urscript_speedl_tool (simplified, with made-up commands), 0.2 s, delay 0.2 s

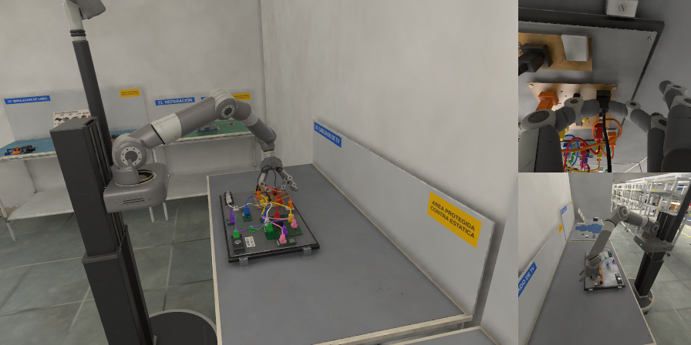R 43 677 1473, 12 94 -31, 98 -6 20, 9, tips 0 -19 157, 30 95 176, 0 14 160, -30 95 176. Base. Camera 739, -2 36 93, 100 6 0

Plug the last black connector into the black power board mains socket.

speedl(in_tool([0.000, 0.000, 0.000, 0.00, 0.00, 0.00]), a=5)
rq_move(246)
set_thumb([0.000, -0.094, 0.055])
set_index([0.000, 0.000, 0.000])
set_middle([0.000, 0.138, 0.096])
set_ring([0.000, 0.000, 0.000])
set_base([0.000, 0.000, 0.00])
